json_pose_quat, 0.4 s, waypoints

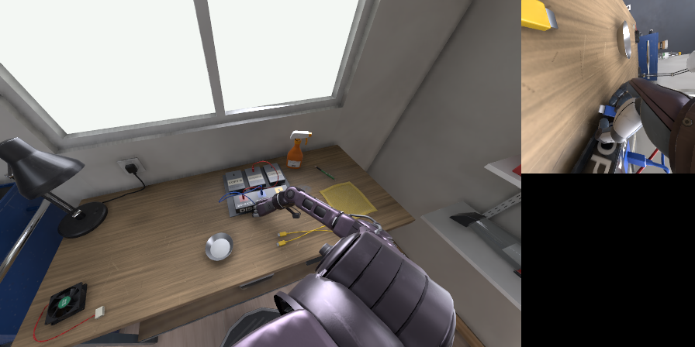R 440 -313 8, 55 -9 -83, 17 98 1, 17, tips 14 19 90, 14 60 91, 5 37 62, -8 34 55, -18 33 50. Base. Head -39 46. Camera 113 -53 679, 54 -43 -72, -62 -78 0
{"arm": {"position": [0.440, -0.313, 0.008], "rotation": [0.289, 0.084, 0.953, -0.022], "gripper": 0.017, "thumb": [0.014, 0.019, 0.090], "index": [0.014, 0.060, 0.091], "middle": [0.005, 0.037, 0.062], "ring": [-0.008, 0.034, 0.055], "little": [-0.018, 0.033, 0.050]}, "base": [0.000, 0.000, 0.000], "head": [-0.674, 0.801]}

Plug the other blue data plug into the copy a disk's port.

{"arm": {"position": [0.441, -0.312, 0.005], "gripper": 0.011, "thumb": [0.015, 0.023, 0.091], "index": [0.015, 0.055, 0.091], "ring": [-0.008, 0.034, 0.056], "little": [-0.018, 0.033, 0.049]}}
